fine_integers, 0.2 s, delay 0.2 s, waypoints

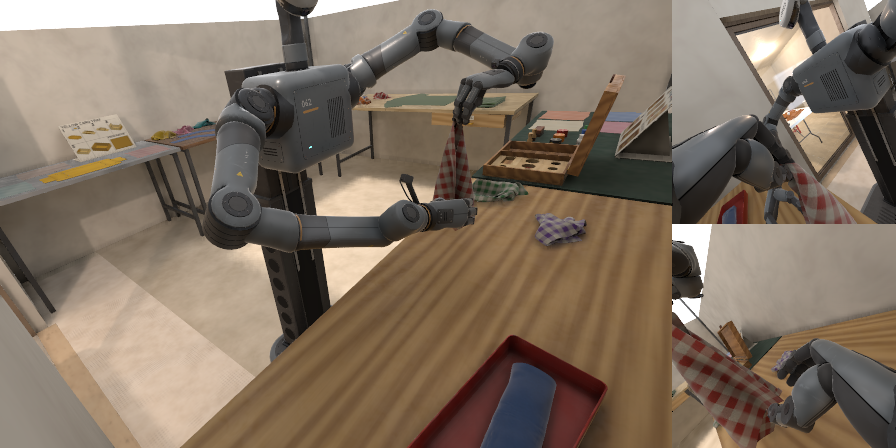R 470 65 981, -32 88 -34, 94 35 0, 36, tips 17 21 123, 26 73 124, 6 73 125, -15 73 121. L 442 158 1183, -34 -30 -89, 40 81 -42, 0, tips 14 -39 124, 24 -51 125, 6 -52 125, -13 -48 121. Base. Camera 749 -716 1379, -58 66 -47, 78 61 -11
46966,6456,98130,-11439,-16455,-8086,3587,1698,2059,12316,2589,7277,12434,560,7314,12452,-1494,7333,12115,44194,15774,118308,-6901,-27327,5531,0,1399,-3937,12363,2378,-5065,12498,560,-5196,12504,-1264,-4799,12117,0,0,0

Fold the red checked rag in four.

46099,8919,97362,-11575,-16529,-8110,3611,1708,2043,12316,2606,7257,12450,560,7290,12459,-1535,7281,12112,44245,15748,118349,-6903,-27327,5531,39,2053,-6584,11215,2238,-3433,11781,560,-4384,12076,-1318,-4788,12119,-2,-1,1
